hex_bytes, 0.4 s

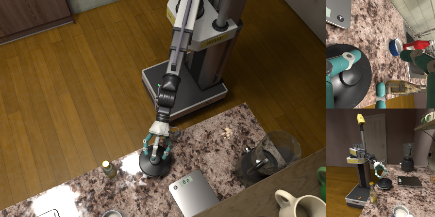R -5 1137 323, -19 45 -87, -90 -44 -3, 72, tips 0 -44 147, 38 22 146, -39 22 146. Camera 1268, 2 90 43, 100 -3 0

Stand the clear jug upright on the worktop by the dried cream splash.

8187A181186F80C88A7958007DD8008238168007ED818801
